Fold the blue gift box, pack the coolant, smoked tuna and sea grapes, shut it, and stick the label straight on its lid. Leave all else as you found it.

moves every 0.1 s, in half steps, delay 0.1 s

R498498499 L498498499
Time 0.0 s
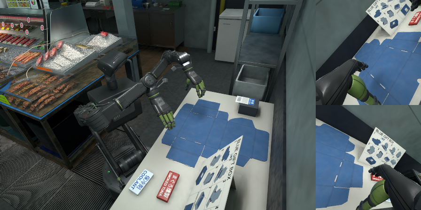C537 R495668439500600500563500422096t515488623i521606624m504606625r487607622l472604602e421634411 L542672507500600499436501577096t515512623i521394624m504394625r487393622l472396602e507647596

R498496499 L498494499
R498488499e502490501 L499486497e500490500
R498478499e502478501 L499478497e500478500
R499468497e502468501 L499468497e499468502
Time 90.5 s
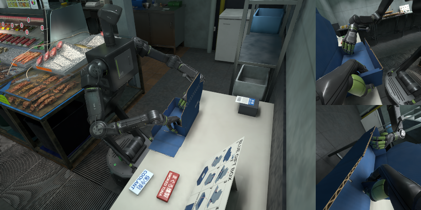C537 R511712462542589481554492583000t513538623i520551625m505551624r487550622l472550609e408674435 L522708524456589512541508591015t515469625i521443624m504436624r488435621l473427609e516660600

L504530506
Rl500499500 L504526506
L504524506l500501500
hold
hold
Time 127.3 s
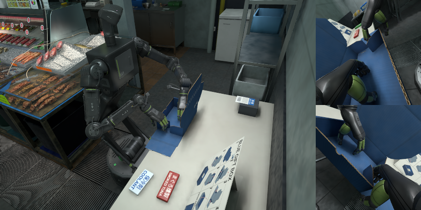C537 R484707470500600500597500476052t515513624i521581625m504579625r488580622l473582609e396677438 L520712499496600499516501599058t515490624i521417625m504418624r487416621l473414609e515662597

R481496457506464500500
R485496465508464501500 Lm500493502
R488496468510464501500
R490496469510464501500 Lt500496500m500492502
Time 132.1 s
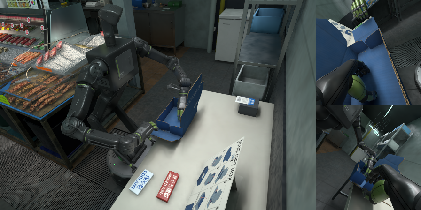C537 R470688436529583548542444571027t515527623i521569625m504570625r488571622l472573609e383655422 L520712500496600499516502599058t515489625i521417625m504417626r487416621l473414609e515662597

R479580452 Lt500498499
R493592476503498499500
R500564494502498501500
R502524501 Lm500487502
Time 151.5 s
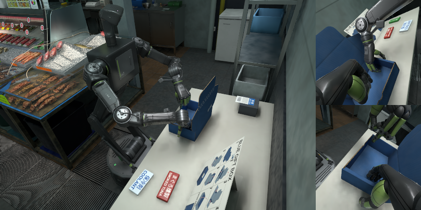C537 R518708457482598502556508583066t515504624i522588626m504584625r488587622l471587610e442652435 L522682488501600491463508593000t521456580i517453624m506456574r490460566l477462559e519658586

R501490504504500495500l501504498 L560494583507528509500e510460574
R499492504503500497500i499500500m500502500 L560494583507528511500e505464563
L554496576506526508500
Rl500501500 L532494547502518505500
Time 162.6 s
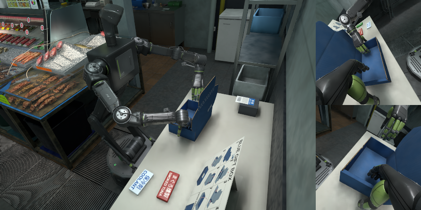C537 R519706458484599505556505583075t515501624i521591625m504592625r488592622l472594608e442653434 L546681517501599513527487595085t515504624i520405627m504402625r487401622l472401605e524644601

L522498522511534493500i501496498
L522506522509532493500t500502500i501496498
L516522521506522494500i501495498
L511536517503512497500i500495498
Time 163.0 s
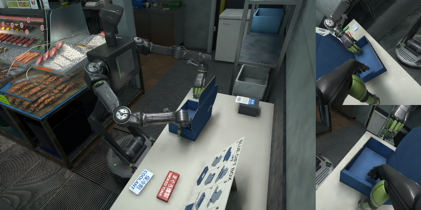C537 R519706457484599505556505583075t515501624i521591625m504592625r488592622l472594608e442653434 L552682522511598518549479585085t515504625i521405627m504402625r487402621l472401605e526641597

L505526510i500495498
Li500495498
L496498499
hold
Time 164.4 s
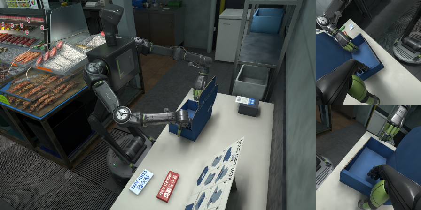C537 R519706457484599505556505583075t515501624i521591625m504592625r488592622l472594608e442653434 L553687523512597519551478583085t515504625i521404627m504402625r487402621l472401605e525642596

L496518499i500496498
L498520499i500496498
L497518501i500496498
L497522501i500494497
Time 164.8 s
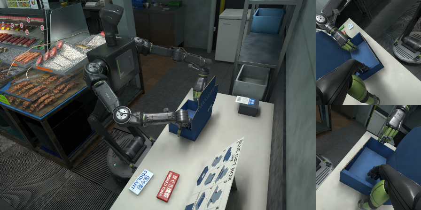C537 R519706458484599505556505583075t515501624i521591625m504592625r488592622l472594608e442653434 L553690523512598518551478583085t515504625i521405627m504403625r487402621l472401605e525644596

L499528504i500493497
L500534506i501491495
L500536506i501490494
L500534506i501490494
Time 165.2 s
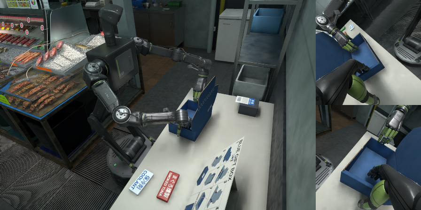C537 R519706458484599505556505583075t515501624i521591625m504592625r488592622l472594608e442652435 L553691522511598515552481584085t515504625i521403627m504404624r487402621l472401605e524645596

Li500500499m499496503
Li500505503m498494505
Li499507504m498493505
Lm498491505
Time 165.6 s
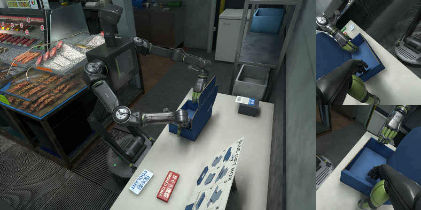C537 R519706457484599505556505583075t515501624i521591625m504592625r488592622l472594608e442652435 L553692522511598514552482584086t515504625i521398623m505407622r487402621l472401605e524646596

Li500503501
R502480501t500498500i500503500m500503500r500503500l500502499 L502518507t500496500i500505500m499499502r500505500l500502501
R500444500 L499498502m499501502
R501416498 L498470499511496500500t500501500i500499500m499494501r500499500l499500500e509476493
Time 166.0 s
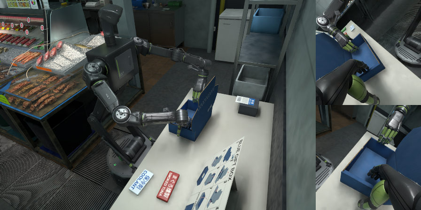C537 R519705458484599505556505583076t515501624i521592625m504592625r488592622l472594608e442652435 L553691522511598514552482584083t515503625i521403626m505407625r487403621l472402606e524645596

R497408497 L497434501507490498500l500499500
R482420485498510499500 L497422508501480498500m500495500
R463450461496524499500 L499442515497470497500m500500499
R452474443496534499500 L502462518494464498500
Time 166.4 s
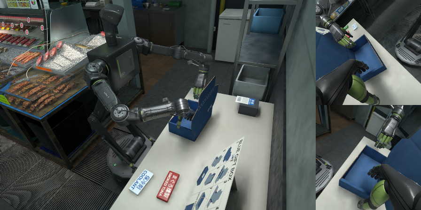C537 R518687456484599505559505581080t515499624i521594625m504594625r488595622l473593608e440646429 L553681522510598518545479587087t515504625i521402626m504402626r487402621l472402606e526640597

R450488436498538499500 L505472517494464500500
R452492437499538497500e424492463 L507478517494464500500
R452494437497536497500 L507482517494464498500
R452494438496536499500 L504484518494464498500
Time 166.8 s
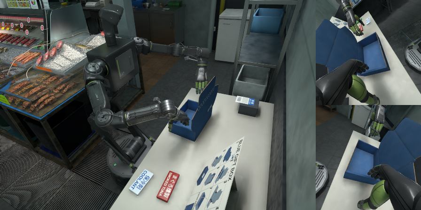C537 R508683443488599506578506562080t515499624i521594625m504594625r488595622l473593608e423645420 L554674526506599516520483597086t515504625i521402626m504403625r487402621l472403606e525639605

R451494440496538499500 L504486518494464500500
R452496438496538499500 L504490518494462500500
R452500438496536499500 L504496518494462498500
R452504438496536499500 L506500519492464497500
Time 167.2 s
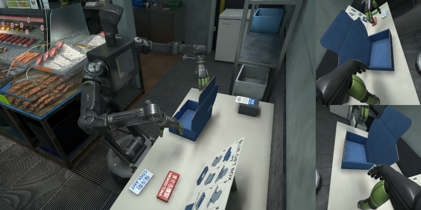C537 R497683429491599506593506537080t515499624i521594625m504594625r488595622l473593608e406642415 L556671529503599512492488599086t515504625i521402626m504403625r487402621l473403606e522638613

R452508438496538499500 L506502519492464499500
R452510437494538498500 L504506518494462500500
R452512438494536498500 L504512518494462500500
R452518438497536497500 L506516519494464498500
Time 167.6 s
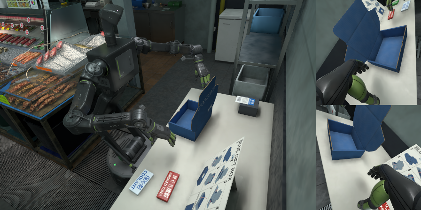C537 R487684416494600505599506509080t515499624i521594625m504594625r488595622l473593608e392638414 L557672533501600508464493593086t515504625i521402626m504403625r487402621l473403606e519639620

R452522438497538497500 L506516519494464498500
R452524438496538499500 L504514518494464500500
R452524438496538499500 L504514518494462500500
R452526438496538499500 L504512514494470498500
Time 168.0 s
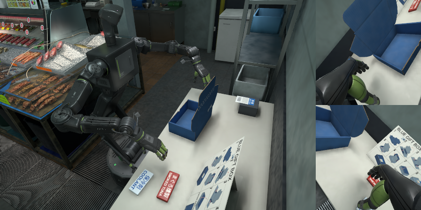C537 R477689402497600504598504481080t515499624i521594625m504594625r488595622l473593608e380634415 L558676537500600503440498580086t515504625i521402626m504403625r487402621l473403606e516640625

R452526438494538498500 L501506509
R454526439494536498500
R453526441496536499500
R463518455496528499500
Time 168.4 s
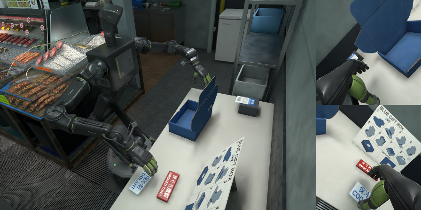C537 R466695388499600501589501454080t515499624i521594625m504594625r488595622l473593608e373630416 L559678538500600500430500572086t515504625i521402626m504403625r487402621l473403606e515641627

R482508479498514499500
L499498502
hold
R499496504
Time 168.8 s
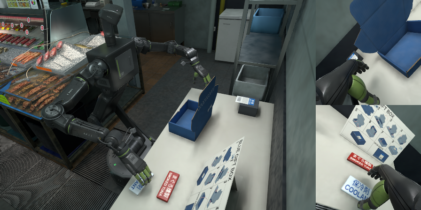C537 R461698382500600500582500443080t515499624i521594625m504594625r488595622l473593608e371629416 L559678538500600500430500572086t515504625i521402626m504403625r487402621l473403606e515641627

hold
hold
L499498504
hold
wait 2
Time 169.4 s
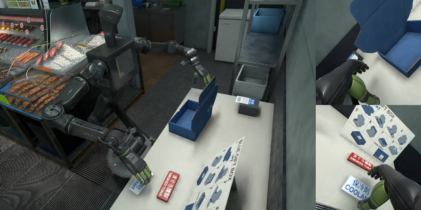C537 R461698382500600500582500443080t515499624i521594625m504594625r488595622l473593608e371629416 L559678538500600500430500572086t515504625i521402626m504403625r487402621l473403606e515640627

R496528501500496500500t500506500i500495500m500495500r500496500l500497501
R492558499500494500500r500490500l500494502
R492560499500496500500t500506500i500495500m500495500 L499500502
R496546499t500506500i500495500m500495500r500496500l499498500e511514500
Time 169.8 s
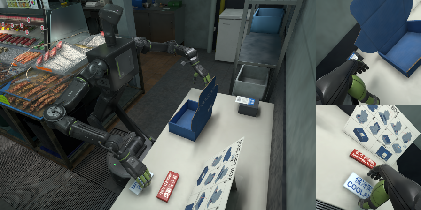C537 R460706382500600500584500445071t515504624i521590625m504590625r488588622l473587610e372631417 L559678538500600500430500572086t515504625i521402626m504403625r487402621l473403606e515641627

R497532501i500495500m500495500r500498500l499501499
R501518503i500498500m500499500l499502499
R499510502t500508500i500496500m500498500
Rt500503500i500498500
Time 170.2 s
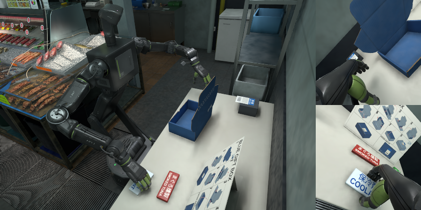C537 R460712381500600500584500446061t515509624i521585625m504585625r488585622l473584611e374634417 L559678539500600500430500572086t515504625i521402626m504403625r487402621l473403606e515641627

R497502503500498500500t500499500i500499500m500499501
Rt500505500i500494500m500494500r500494500l499502498
R497502501t500510500i500488500m500488500r500488500l499495498
Rm500488500
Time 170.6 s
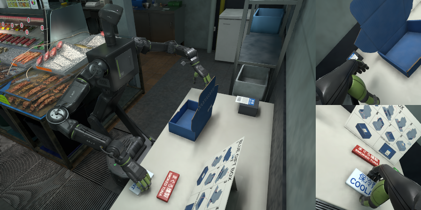C537 R460712381501600500584499446056t515511624i521582625m504583625r488582622l473584610e374634417 L559678539500600500430500572086t515504625i521402626m504403625r487402621l473403606e515641627

Rt500503500i501500500m500502500r500500499l500497499
Rt500509500i500500499r500500499
Rt500515499i500498500m500503500
Ri500496500r500499500
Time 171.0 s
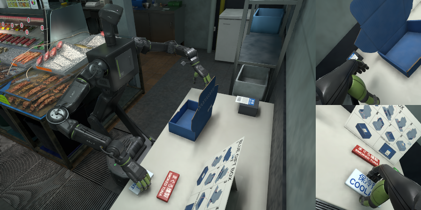C537 R460712381500600500584500446055t516511625i521581625m504582625r488579622l473580609e374634417 L559678539500600500430500572086t515504625i521402626m504403625r487402621l473403606e515641627

Ri500494500m500498500r500499500l500499500
Rt500513498i500493499m500497499
hold
R497500501m500498500
R497490501
R497472501
R499434502
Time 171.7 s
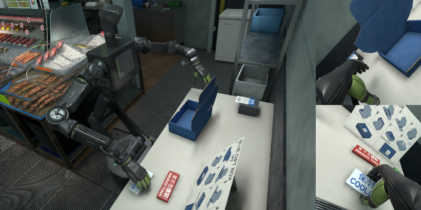C537 R460712381500600500584500446054t516513624i521582625m504582625r488580622l473579609e373634417 L559678538500600500430500572086t515504625i521402626m504403625r487402621l473403606e515641627

R499408502
R499432504
R499472504
hold
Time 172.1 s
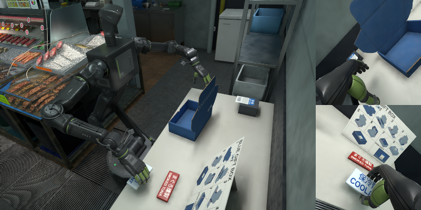C537 R460698381500600500584500446054t516513624i521582625m504582625r488580622l473579609e370628416 L559678539500600500430500572086t515504625i521402626m504403625r487402621l473403606e515641627

hold
hold
hold
R522488540
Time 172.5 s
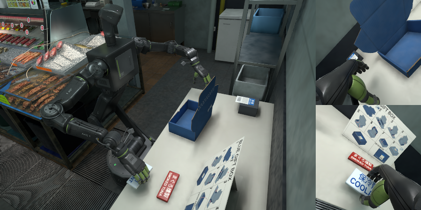C537 R460698381500600500584500446054t516513624i521582625m504582625r488580622l473579609e370627416 L559678538500600500430500572086t515504625i521402626m504403625r487402621l473403606e515641627

R543480577t499512499m500497500
R554476593
R553476591
R552478593
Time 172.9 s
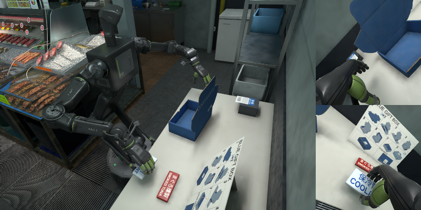C537 R468695394500600500584500446054t515513624i521582625m504581625r488580622l473579609e373630416 L559678539500600500430500572086t515504625i521402626m504403625r487402621l473403606e515641627

R551480590
R551478590
R551478590e566538500
R551478590
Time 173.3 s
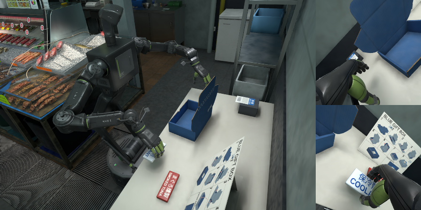C537 R480691413500600500584500446054t515513624i521581625m504581625r488580622l473579609e383639415 L559678539500600500430500572086t515504625i521402626m504403625r487402621l473403606e515641627

R551478590499500502500
R553480591
R556484588
R559488586
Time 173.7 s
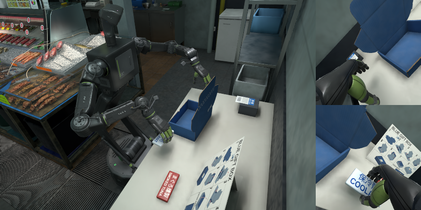C537 R492687433500600500584500446054t515513624i521581625m504581625r488581622l473579609e400648417 L559678539500600500430500572086t515504625i521402626m504403625r487402621l473403606e515641627

R559490584e597524532
R560492583e597518538
R563494581e594516546
R565498580e590512551
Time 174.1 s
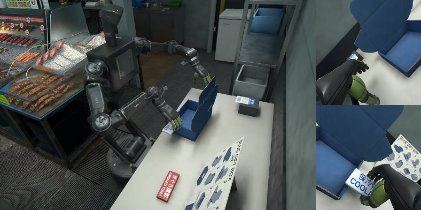C537 R506685451500600500584500446054t515513624i521581625m504581625r488581622l473579609e422654424 L559678539500600500430500572086t515504625i521402626m504403625r487402621l473403606e515641627

R566498578
R566498578
R564500578
R565502576
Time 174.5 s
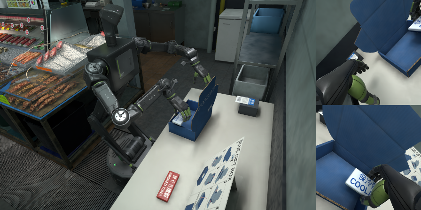C537 R521686468499600500584501446054t515513624i521581625m504581625r488581622l473579609e441656436 L559678539500600500430500572086t515504625i521402626m504403625r487402621l473403606e515641627

R561512572
R540546548501502498500e532508547
R519580519
R504596499
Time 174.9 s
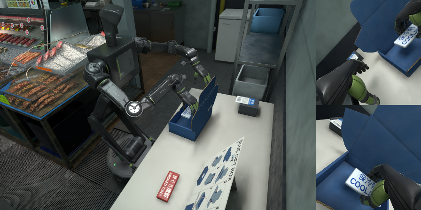C537 R534690483499600500584501445054t515513624i521581625m504581625r488581622l473579609e454656450 L560678539500600500430500572086t515504625i521402626m504403625r487402621l473403606e515641627

R499592496
R499566497
R497536501
R497512501
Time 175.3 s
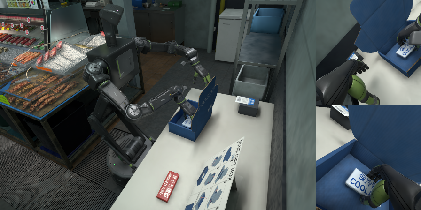C537 R535710483499600500584501445054t515513624i521581625m504581625r488581622l473579609e451663453 L559678539500600500430500572086t515504625i521402626m504403625r487402621l473403606e515641627

R496502499t500509499i500495500m500498499r500499500
R497498497t500503500i500498500m500499500
Rt500499500i500501500m500501500r500501500l500501500
Rt500497500i500503500m500503500r500503500l500504500
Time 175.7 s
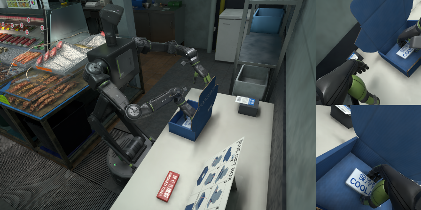C537 R535712483500600500584500445054t515512624i521582625m504582625r488581622l473579609e450664454 L559678539500600500430500572086t515504625i521402626m504403625r487402621l473403606e515641627

Rt500495500i500505500m500505500r500506500l500505500
Rt500494500i500506500m500506500r500506500l501507501
Rt500496500i500503500m500503500l500505501
hold
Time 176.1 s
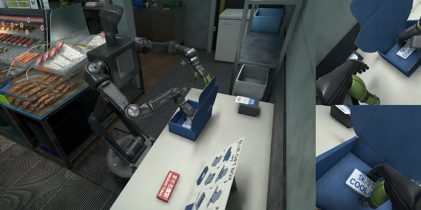C537 R535711483500600500584500445064t515508624i521587625m504586625r488586622l473585609e450664454 L559678539500600500430500572086t515504625i521402626m504403625r487402621l473403606e515641627

Rl499502499
hold
hold
hold
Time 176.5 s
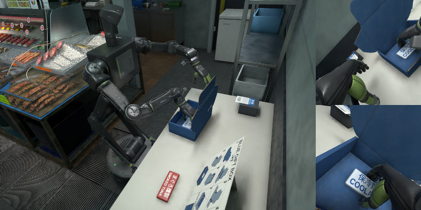C537 R535711483500600500584500445067t515506624i521588625m504587625r488587622l473587610e450664454 L559678539500600500430500572086t515504625i521402626m504403625r487402621l473403606e515641627

Rt500501500
hold
R496498499
R497498497
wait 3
